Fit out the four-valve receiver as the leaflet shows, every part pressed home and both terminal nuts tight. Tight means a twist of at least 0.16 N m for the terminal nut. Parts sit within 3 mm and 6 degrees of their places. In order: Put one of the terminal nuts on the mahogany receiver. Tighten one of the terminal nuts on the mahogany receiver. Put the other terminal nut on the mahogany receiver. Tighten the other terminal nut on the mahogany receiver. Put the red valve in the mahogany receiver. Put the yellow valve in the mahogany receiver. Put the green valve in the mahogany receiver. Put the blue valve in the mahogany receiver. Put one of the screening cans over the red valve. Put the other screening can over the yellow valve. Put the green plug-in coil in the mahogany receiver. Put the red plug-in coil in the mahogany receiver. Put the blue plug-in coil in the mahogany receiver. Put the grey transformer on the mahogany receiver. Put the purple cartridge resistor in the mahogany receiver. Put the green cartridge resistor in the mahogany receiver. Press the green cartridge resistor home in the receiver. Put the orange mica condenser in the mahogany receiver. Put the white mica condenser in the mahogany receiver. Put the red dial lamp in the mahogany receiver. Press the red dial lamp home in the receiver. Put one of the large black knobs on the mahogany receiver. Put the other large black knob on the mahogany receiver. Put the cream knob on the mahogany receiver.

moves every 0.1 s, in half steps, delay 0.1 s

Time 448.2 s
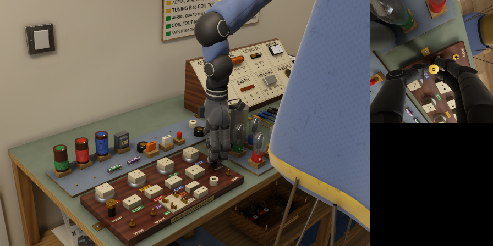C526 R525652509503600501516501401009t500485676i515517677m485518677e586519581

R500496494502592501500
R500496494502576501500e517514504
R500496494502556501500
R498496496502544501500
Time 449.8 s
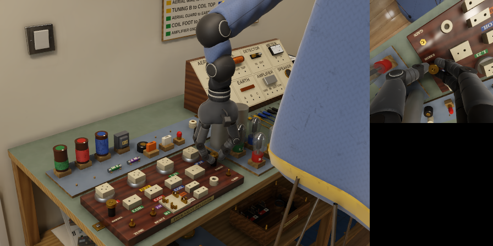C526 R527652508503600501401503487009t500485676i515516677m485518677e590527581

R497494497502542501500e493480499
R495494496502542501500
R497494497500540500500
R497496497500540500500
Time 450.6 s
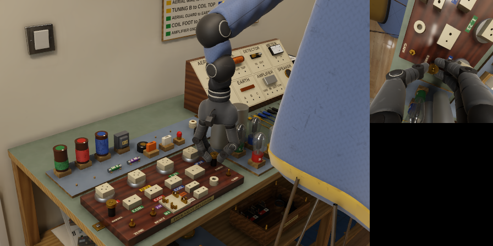C526 R526652507503600501412502547009t500485676i515516677m485518677e589527581

hold
hold
Rt500517492i500486494m500487495
Rt500507497i500494498m500494498
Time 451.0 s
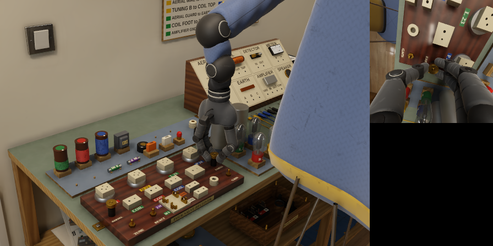C526 R526652507502600501418501557010t500484676i515516677m485518677e590528581

Rt500499500i500501500m500501500
Rt500499500i500502500m500502500
Rt500498500i500503500m500503500
R500496497t500498500i500504500m500504500
Rt500498499
Ri500501500m500501500
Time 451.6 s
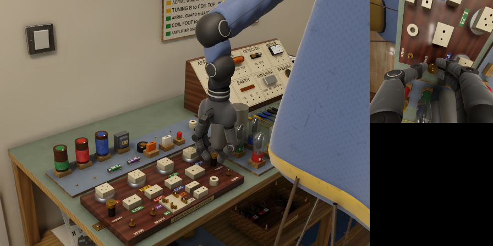C526 R526652507502600501418501557017t500480677i515520677m485521678e590527581

Rt500497500m500499500
Ri500500501m500499500
Ri500501500
Rt500498500i500501500m500501500
R500498497500498500500i500501500
R501498498500468500500e503490503
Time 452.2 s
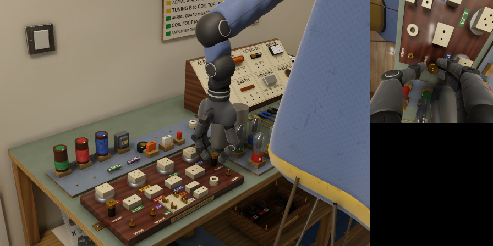C526 R526652507502600501418501557022t500477676i515522678m485522678e590527581

R501498498498432499500
R500498500498412499500
R500498503498408499500e500482503
R500496503498408499500
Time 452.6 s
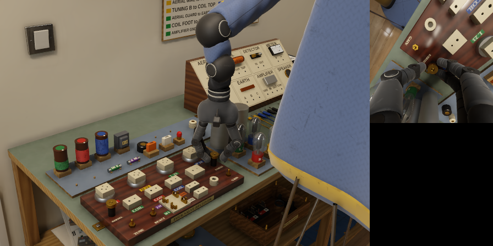C526 R526652508502600501400502510024t500476676i515522678m485523678e589525581

R500496500497406500500
R498498499496406499500e500486500
R497498500498408499500
R497496500498408499500
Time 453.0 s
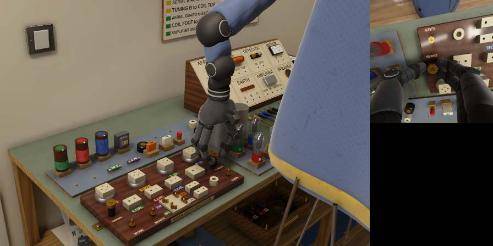C526 R526652508502600501418502443024t500476676i515522678m485523678e587522581

R498498499498406499500e497488500
R498498499497404500500
R496498499497402500500e496482499
R496496499498406499500
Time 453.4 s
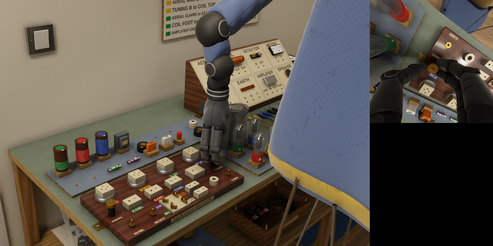C526 R526652509502600501476501403024t500476676i515522678m485523678e586519581

R495496496498436499500
R498498496500474500500
hold
hold
